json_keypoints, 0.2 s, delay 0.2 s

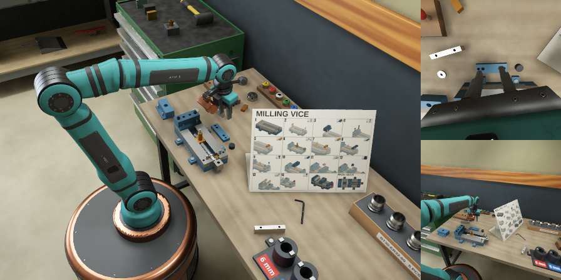R 465 -29 925, 11 2 -99, 19 -98 0, 36. Camera -142 -941 1842, 36 62 -70, 87 -50 1
{"arm": {"points": [452.0, -30.7, 1044.4, 459.7, -1.3, 925.1, 470.4, -56.0, 925.3]}}

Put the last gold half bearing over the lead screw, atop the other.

{"arm": {"points": [578.0, 19.3, 1034.5, 570.9, 46.8, 914.7, 593.6, -4.1, 914.6]}}
